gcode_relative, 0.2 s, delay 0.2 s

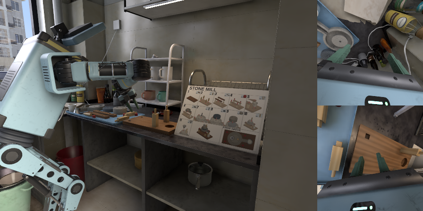R 499 -195 96, 39 -25 -89, 57 -69 45, 37. L 462 529 280, 39 14 -91, 57 74 36, 110. Base. Camera -278 -1169 363, 71 68 -19, 70 -72 1

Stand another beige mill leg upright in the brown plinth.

T1 G91 G1 X-9.4 Y14.6 Z-2.7 A6.4 B-2.3 C-4.7 S37.0
